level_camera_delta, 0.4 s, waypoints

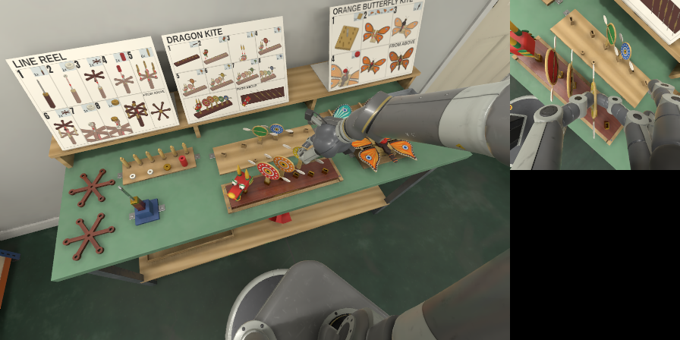R 160 593 435, -36 87 35, 55 -11 83, 0, tips 0 -13 175, 30 95 176, 0 10 177, -30 101 175. Base. Head 40 59. Camera 782, 0 86 51, 100 0 0

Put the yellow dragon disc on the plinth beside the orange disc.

R497512489499500500500t500512494i500500500m500480490r500506496 B500500500 E499500
